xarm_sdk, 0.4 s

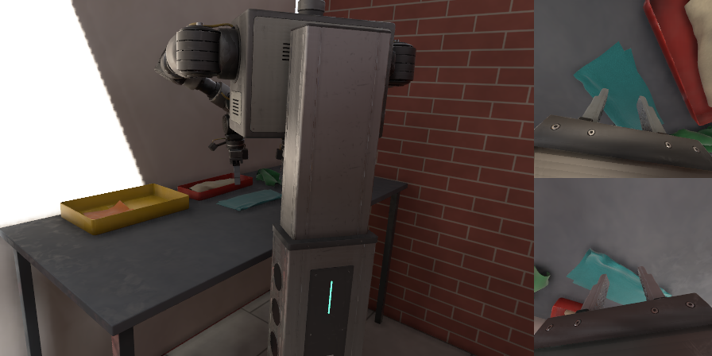R 461 -98 91, 6 13 -99, -98 19 -3, 52. L 488 75 91, 1 -8 -100, 98 -18 3, 51. Base. Camera -843 362 448, 93 -28 -25, -28 -96 4
right.set_servo_cartesian([461.4, -97.9, 91.1, -178.3, 7.9, -100.8])
right.set_gripper_position(400)
left.set_servo_cartesian([488.3, 74.7, 90.9, 178.5, 4.7, 79.2])
left.set_gripper_position(396)
base.move(0.0, 0.0, 0.0)

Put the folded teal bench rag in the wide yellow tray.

right.set_servo_cartesian([452.9, -76.7, 94.0, -179.4, 10.2, -117.8])
right.set_gripper_position(454)
left.set_servo_cartesian([520.3, 62.3, 93.5, 179.7, 4.8, 62.1])
left.set_gripper_position(450)
base.move(-0.1, 0.0, 0.0)
